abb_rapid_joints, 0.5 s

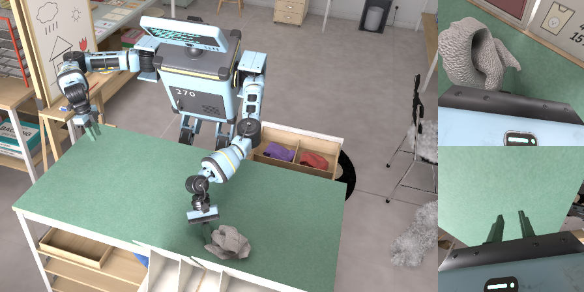R joints 117 69 -84 107 -77 85 -51, 474 -331 941, 0 27 -96, -100 2 1, 32. L joints 107 16 -94 46 47 -66 62, 765 271 819, 50 38 -78, 37 -90 -21, 0. Torso joints 387. Base. Camera 1673 529 2019, -76 -20 -63, -28 96 4
T_ROB_R: MoveAbsJ [116.6,69.0,-83.6,107.1,-77.0,85.2,-50.7], vmax, fine, tool0;
T_ROB_R: g_MoveTo 31.6;
T_ROB_L: MoveAbsJ [106.9,16.3,-93.9,46.1,47.3,-66.4,61.6], vmax, fine, tool0;
T_ROB_L: g_MoveTo 0.0;
Set_torso [386.7];
Set_base [0.0,0.0,0.0];

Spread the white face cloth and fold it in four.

T_ROB_R: MoveAbsJ [116.6,69.0,-83.6,107.0,-77.0,85.2,-50.7], vmax, fine, tool0;
T_ROB_L: MoveAbsJ [106.7,19.0,-94.2,56.6,45.2,-71.5,68.0], vmax, fine, tool0;
T_ROB_L: g_MoveTo 1.9;
